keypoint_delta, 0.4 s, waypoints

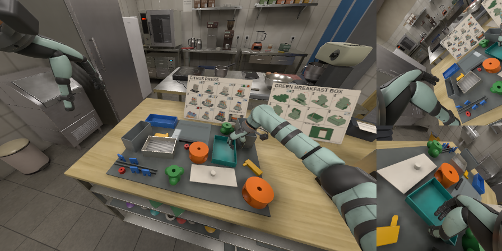R 240 481 419, 23 97 -6, -94 24 23, 24, tips 13 21 104, 18 58 106, 4 57 105. L -220 118 253, 0 100 0, -3 0 -100, 81, tips 13 10 103, 18 -89 104, 3 -90 105. Base. Camera 546, 0 63 78, 100 0 0

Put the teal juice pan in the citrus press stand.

R499530501504499500496501502t500500500i500500500m500500500 L500500500500500500500500500 B500500500
